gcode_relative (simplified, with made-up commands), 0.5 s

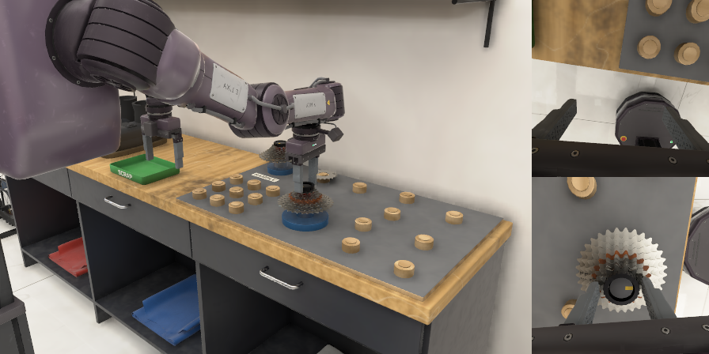R 645 -115 895, 0 0 -100, -100 -2 0, 54. L 516 265 920, 0 0 -100, 0 -100 0, 110. Base. Camera -320 -759 1355, 73 58 -36, 62 -79 -2

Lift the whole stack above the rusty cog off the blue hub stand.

T1 G91 G1 X-0.6 Y0.1 Z0.3 A0.0 B0.1 C-58.7 S53.5
